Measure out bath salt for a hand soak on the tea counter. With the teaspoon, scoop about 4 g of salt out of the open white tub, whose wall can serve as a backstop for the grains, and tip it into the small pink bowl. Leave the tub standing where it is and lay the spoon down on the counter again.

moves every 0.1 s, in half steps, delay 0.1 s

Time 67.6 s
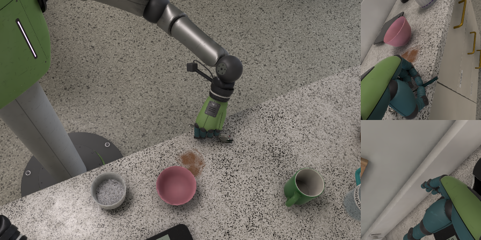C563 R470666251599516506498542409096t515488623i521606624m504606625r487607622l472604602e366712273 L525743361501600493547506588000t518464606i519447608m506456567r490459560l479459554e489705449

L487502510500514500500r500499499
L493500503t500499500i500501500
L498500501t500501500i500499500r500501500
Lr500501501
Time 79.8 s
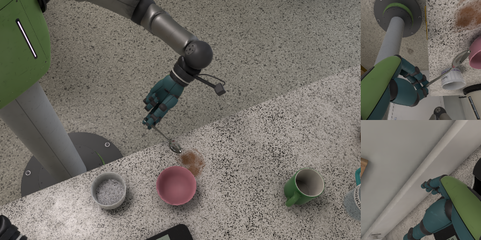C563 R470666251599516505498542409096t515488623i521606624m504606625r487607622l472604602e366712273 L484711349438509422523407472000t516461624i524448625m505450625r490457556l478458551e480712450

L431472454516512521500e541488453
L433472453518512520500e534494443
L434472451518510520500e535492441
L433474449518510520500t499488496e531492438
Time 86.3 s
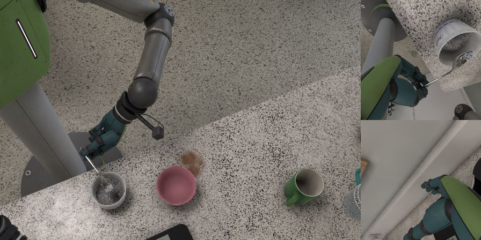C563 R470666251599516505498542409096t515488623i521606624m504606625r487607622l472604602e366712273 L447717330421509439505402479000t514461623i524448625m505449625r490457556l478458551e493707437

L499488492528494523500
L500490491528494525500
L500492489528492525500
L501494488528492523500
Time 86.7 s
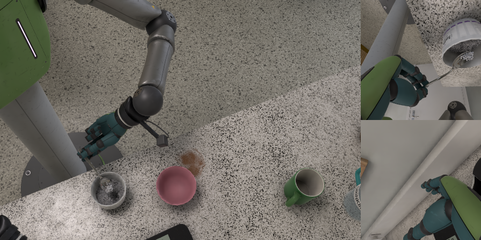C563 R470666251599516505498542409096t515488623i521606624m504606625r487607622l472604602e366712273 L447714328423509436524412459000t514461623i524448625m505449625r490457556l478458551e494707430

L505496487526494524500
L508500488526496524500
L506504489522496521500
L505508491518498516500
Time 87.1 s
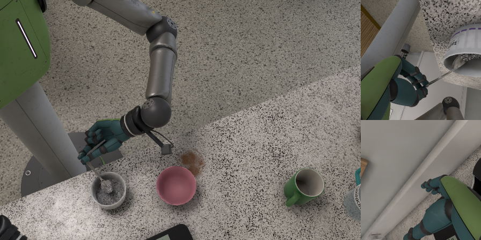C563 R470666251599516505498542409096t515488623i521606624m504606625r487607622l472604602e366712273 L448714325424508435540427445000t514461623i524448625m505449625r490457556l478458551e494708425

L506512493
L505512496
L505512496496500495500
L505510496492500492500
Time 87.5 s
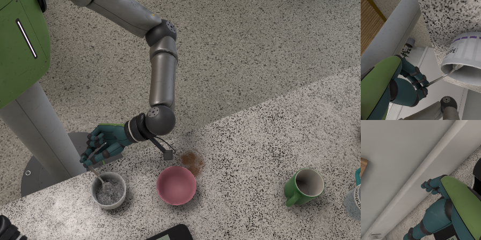C563 R470666251599516506498542409096t515488623i521606624m504606625r487607622l472604602e366712273 L450717324424508435541429443000t514461623i524449625m505449625r490457556l478458551e494708423

L503508497490500491500
L503508497491500491500
L505510496491500491500
L505510496490500491500
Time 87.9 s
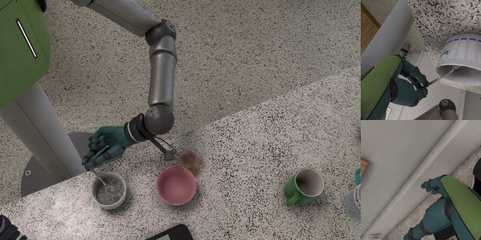C563 R470666251599516506498542409096t515488623i521606624m504606625r487607622l472604602e366712273 L451719323425509435536423448000t514461623i524449625m505449625r490457556l478458551e494708424

L503510497490500491500
L505508496491500491500
L505508496491500491500
L505508496490500491500
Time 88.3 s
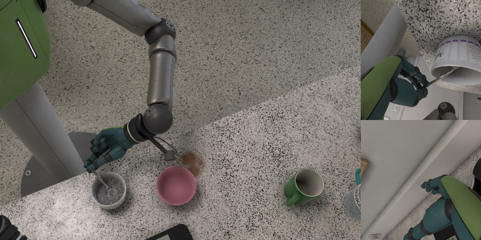C563 R470666251599516506498542409096t515488623i521606624m504606625r487607622l472604602e366712273 L451721322425509434531417454000t514461623i524448625m505449625r490457556l478458551e493709425

L502508499489500490500
L499506503485500487500
L496504506484502483500
L495504509482504484500
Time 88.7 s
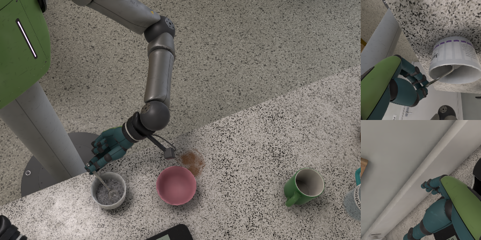C563 R470666251599516506498542409096t515488623i521606624m504606625r487607622l472604602e366712273 L451722322426509434522410463000t514461623i524448625m505449625r490457556l478458551e493709428

L496504511479506483500
L497504512478506481500
L497506512478508479500
L497508512476510480500
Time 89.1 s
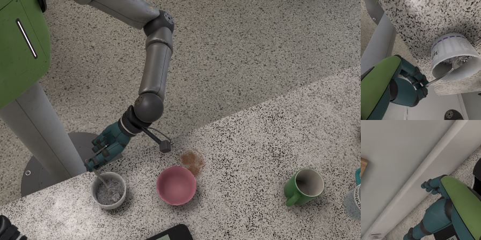C563 R470666251599516506498542409096t515488623i521606624m504606625r487607622l472604602e366712273 L450723325424509436507403477000t514461623i524448625m505449625r490457556l478458551e492709434

L498506514474510481500
L499504513474510481500
L500498511477508482500
L500494509479508483500
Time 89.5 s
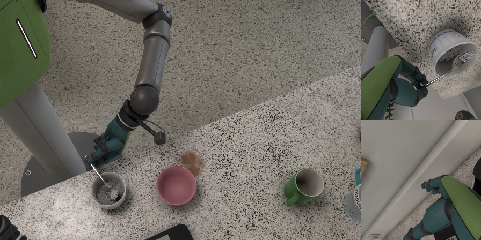C563 R470666251599516506498542409096t515488623i521606624m504606625r487607622l472604602e366712273 L450724328420509440492400496000t514461623i524448625m505449625r490457556l478458551e490708440

L498490510484506488500
L498486510488504492500
L497486508490502493500
L498492505
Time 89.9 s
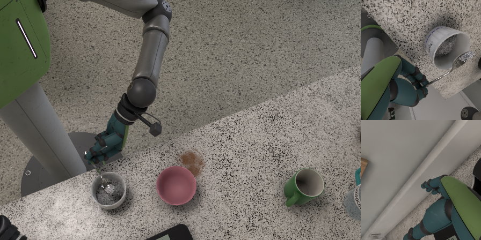C563 R470666251599516506498542409096t515488623i521606624m504606625r487607622l472604602e366712273 L449721330419509442484402507000t514461623i524448625m505449625r490457556l478458551e490707444

L499496503497500499500i498507497
hold
hold
hold
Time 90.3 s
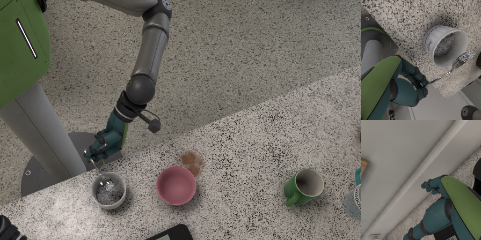C563 R470666251599516506498542409096t515488623i521606624m504606625r487607622l472604602e366712273 L449721330419509442484402508000t514461623i523449625m505449625r490457556l478458551e490706445

hold
hold
hold
L503500501
L507500501
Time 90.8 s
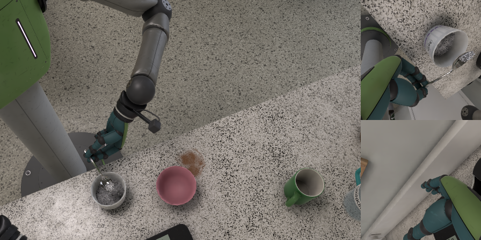C563 R470666251599516506498542409096t515488623i521606624m504606625r487607622l472604602e366712273 L449721330419509442484402508000t514461623i523449625m505449625r490457556l478458551e490706445

L513498501501496502500
L518496501501494502500
L525496502501494502500
L534496502503492501500
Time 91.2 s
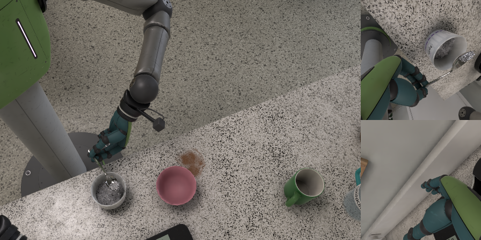C563 R470666251599516506498542409096t515488623i521606624m504606625r487607622l472604602e366712273 L453720330421508439485401507000t514461623i523449625m505449625r490457556l478458551e491705446

L540494502503490501500
L545492502501490502500
L551492501501488502500
L555492502503486501500
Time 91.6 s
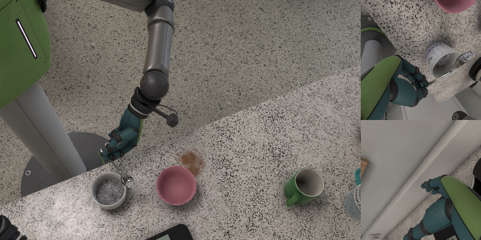C563 R470666251599516506498542409096t515488623i521606624m504606625r487607622l472604602e366712273 L464719331426508433485401504000t514461623i523449625m505449625r490457556l478458551e492702449

L555490502503486501500
L555492502503488503500
L553492501502488504500
L548494500501488502500
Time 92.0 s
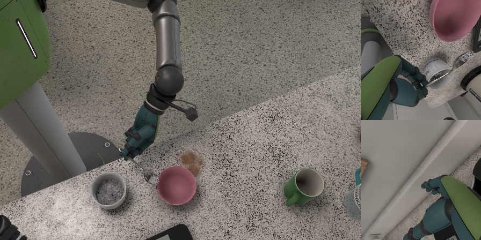C563 R470666251599516506498542409096t515488623i521606624m504606625r487607622l472604602e366712273 L476717331433508426487401501000t514461623i523449625m505449625r490457556l478458551e494699451

L542494501501490502500
L538494501503490501500
L530496500503492501500
L523496498500494500500
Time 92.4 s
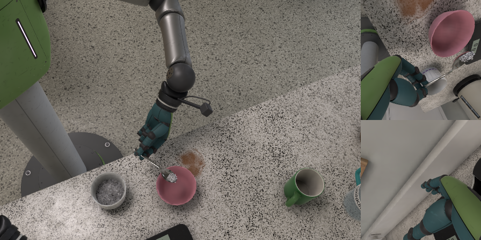C563 R470666251599516506498542409096t515488623i521606624m504606625r487607622l472604602e366712273 L485716331438509422488401498000t514461623i523449625m505449625r490457556l478458551e495697451

L514498498
L509498500500498500500
hold
hold
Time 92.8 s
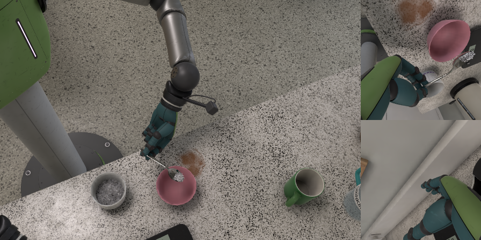C563 R470666251599516506498542409096t515488623i521606624m504606625r487607622l472604602e366712273 L487715331440509421488401498000t514461623i523449625m505449625r490457556l478458551e495697451

hold
L500500500503500503500
L500502500505500506500
L499502498510500513500
L499502498515500519500
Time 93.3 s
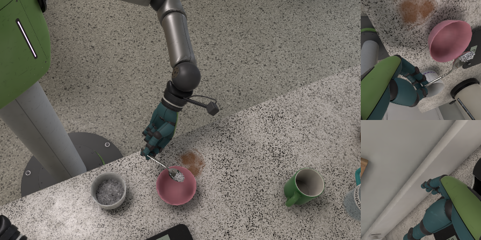C563 R470666251599516506498542409096t515488623i521606624m504606625r487607622l472604602e366712273 L487716331439509421492400495000t514461623i523449625m505449625r490457556l478458551e496697450

L501502497519500522500
L503502497520500526500
L502498495521498528500
L502494495523496527500
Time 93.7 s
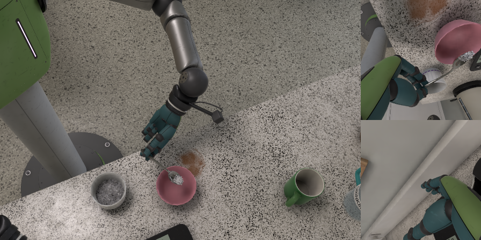C563 R470666251599516505498542409096t515488623i521606624m504606625r487607622l472604602e366712273 L487716330438509422510402481000t514461623i523449625m505449625r490457556l478458551e498698444

L503492492523496527500
L506490489521496528500
L508488488519496527500
L510484487519494529500
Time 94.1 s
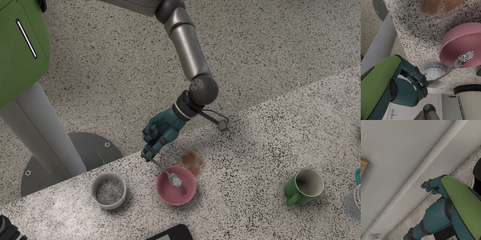C563 R470666251599516505498542409096t515488623i521606624m504606625r487607622l472604602e366712273 L488714328439509421531411466000t514461623i523449625m505449625r490457556l478458551e501698437

L511482486519494529500
L515482485519494529500
L517480484519492529500
L519480483519492529500
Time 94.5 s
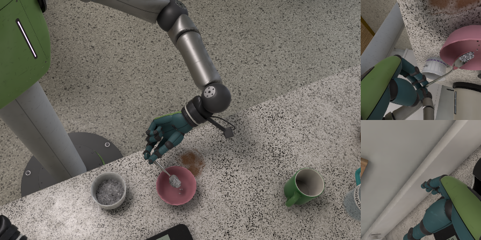C563 R470666251599516505498542409096t515488623i521606624m504606625r487607622l472604602e366712273 L491710325441507420551426456000t514461623i523449625m505449625r490457556l478458551e503697430

L520482482517494529500
L520486482517494528500
L519488483516494526500
L518490486515494524500
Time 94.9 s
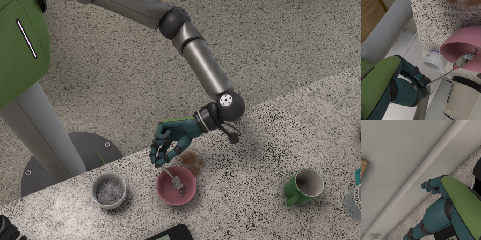C563 R470666251599516505498542409096t515488623i521606624m504606625r487607622l472604602e366712273 L496706321443506418567446450000t514461623i523449625m505449625r490457556l478458551e504696422

L515494489513494518500
L510494493507496510500
L503494497
L498494501499500498500
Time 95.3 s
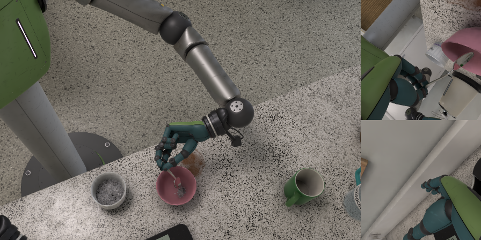C563 R470666251599516505498542409096t515488623i521606624m504606625r487607622l472604602e366712273 L498705319445506416575458448000t514461623i523449625m505449625r490457556l478458551e504696419

L493490503493500490500
L488484508490500483500
L483482510488500477500
L481480511486500473500
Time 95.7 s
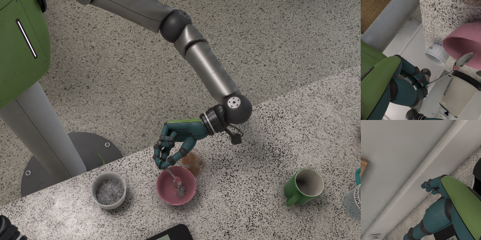C563 R470666251599516506498542409096t515488623i521606624m504606625r487607622l472604602e366712273 L496702320446507416570449451000t514461623i523449625m505449625r490457556l478458551e505695423

L483480510485500472500
L486486508485500476500
L490492507491500484500
L494494505496500491500
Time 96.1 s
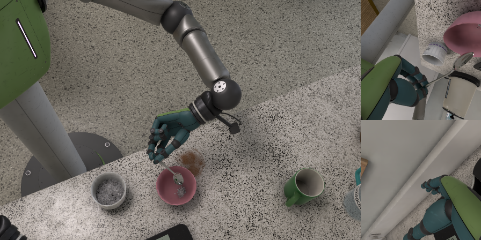C563 R470666251599516506498542409096t515488623i521606624m504606625r487607622l472604602e366712273 L493698322448508415559431457000t514461623i523449625m505449625r490457556l478458551e505694429

hold
L500500500
hold
hold
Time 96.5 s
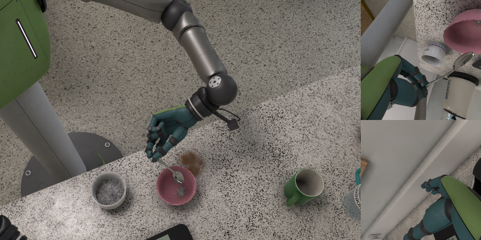C563 R470666251599516506498542409096t515488623i521606624m504606625r487607622l472604602e366712273 L492698322448508415557429458000t514461623i523449625m505449625r490457556l478458551e505694430

L503502503500502496500
L510504507500504491500
L519508513504506485500
L527512521508510479500
L534516527509512472500
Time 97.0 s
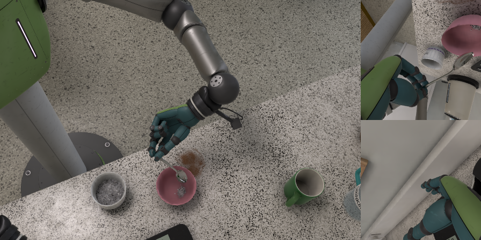C563 R470666251599516506498542409096t515488623i521606624m504606625r487607622l472604602e366712273 L495700324446515417549425455000t514461623i523449625m505449625r490457556l478458551e507691430

L537518529510512469500
L540520530510514467500
L542522531510514467500
L545524532511514466500
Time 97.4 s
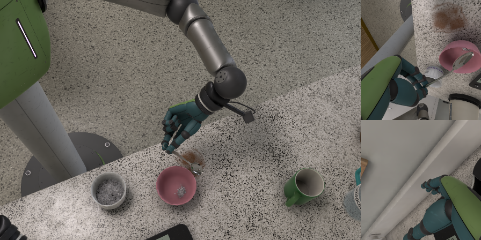C563 R470666251599516506498542409096t515488623i521606624m504606625r487607622l472604602e366712273 L504705331443534425525420445000t514461623i523449625m505449625r490457556l478458551e509685431

L546524534511514466500
L546524534511512466500t499487495i499506498
L549524535511512466500
L546526534510514467500
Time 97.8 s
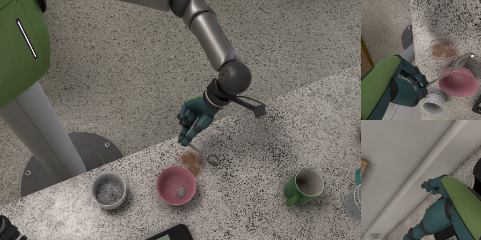C563 R470666251599516506498542409096t515488623i521606624m504606625r487607622l472604602e366712273 L514711339447554434499422437000t514461623i523448625m505449625r490457556l478458551e511680434

L549526535510514467500
L549528535510512467500
L550532533509512465500
L543542527507510466500
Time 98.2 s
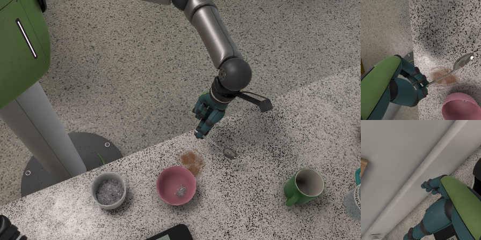C563 R470666251599516506498542409096t515488623i521606624m504606625r487607622l472604602e366712273 L525718348456570444474430433000t514461623i524449625m505449625r490457556l478458551e511678438

L533552520506508469500
L525562511503504472500
L514562502500502476500
L505550498499500483500
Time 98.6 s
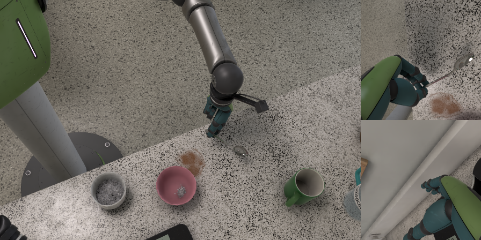C563 R470666251599516506498542409096t515488623i521606624m504606625r487607622l472604602e366712273 L533730352470580449456440433000t514461623i524449625m505449625r490457556l478458551e509680441

L502538499498500490500
L500522500
L500510500
L499504498
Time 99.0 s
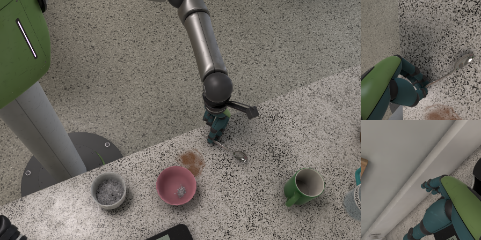C563 R470666251599516506498542409096t515488623i521606624m504606625r487607622l472604602e366712273 L533737351475581448451443434000t514461623i524449625m505449625r490457556l478458551e508682441

hold
L500500500
hold
Lt499490497i498505498m500505498
Lt500497499i499502499m500502499
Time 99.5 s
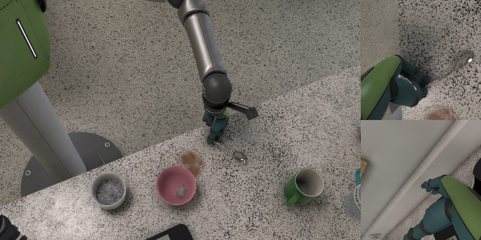C563 R470666251599516506498542409096t515488623i521606624m504606625r487607622l472604602e366712273 L533738351475581448452443434000t514461624i523449625m505449625r490457556l478458551e508682441

Lt500501500i500499500m500499500
Lt500501500i501499500
Lt500501500i500498500m500498500
Lt500502500i500498500m500497500
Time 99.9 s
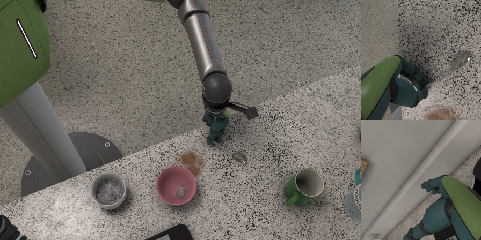C563 R470666251599516506498542409096t515488623i521606624m504606625r487607622l472604602e366712273 L533738351475581448452443434001t514463624i524447625m505448625r490457556l478458551e508682441

Lt500506500i500492500m500491500r500501501l500501501
Lt500507500i500492500m500488500r500501502l501502503
Lm501487501r500502506l500502505
Lt501501500m501487502r500501504
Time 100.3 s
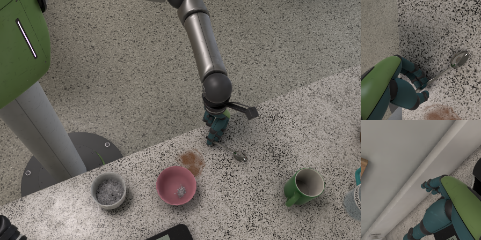C563 R470666251599516506498542409096t515488623i521606624m504606625r487607622l472604602e366712273 L533737351475581448451443434013t514469624i524439625m505443623r490458558l479460554e508682441

Li500498500m501488503r500501507
L502502505m501488503l501500502
L503496507m501488504
L506488513m501489504r500500502l501500502
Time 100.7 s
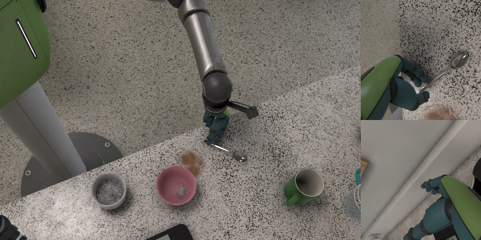C563 R470666251599516506498542409096t515488623i521606624m504606625r487607622l472604602e366712273 L534736352475582448452443434017t515469624i524437625m506436624r490459565l479461557e508682442

L506478519t500505500i500496500m501488503l500500502
L505464526t500510500i500490500m500489500
L501452532t500515500i500485500
L497442543t500517500i500483500m499491498l500500501e499460542
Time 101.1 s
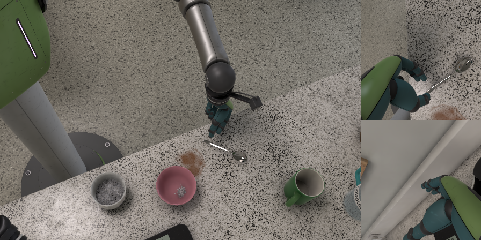C563 R470666251599516506498542409096t515488623i521606624m504606625r487607622l472604602e366712273 L535729357475581448452443434038t515478624i524428625m507422626r490460566l479461559e508678447

L492434550t500518500i500483500m499489499
L487428554500500500500t500518500i500483500m500485499
L486424557t500518500i500483500m500484500
L488432551t500517499i500486500m500483500
